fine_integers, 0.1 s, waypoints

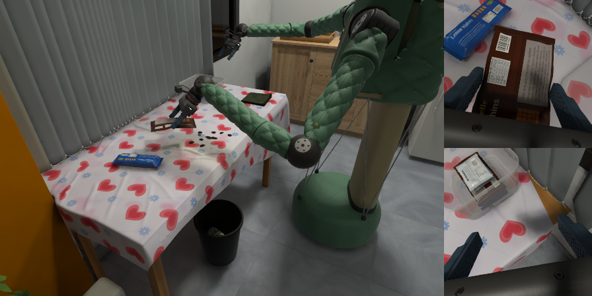R 837 -380 937, 46 53 -71, 75 -66 0, 101. L 841 473 877, 63 35 -69, 48 -88 0, 89. Base. Camera 324 1451 1430, 24 -80 -54, -96 -27 -3
83651,-37987,93674,-24071,-10979,-9936,10133,84064,47323,87668,-26383,-6726,-11225,8911,0,0,0

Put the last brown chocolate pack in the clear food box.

83672,-37938,93671,-24077,-10988,-9944,10133,85409,37157,88701,-26809,-5839,-11395,8797,-7,4,9
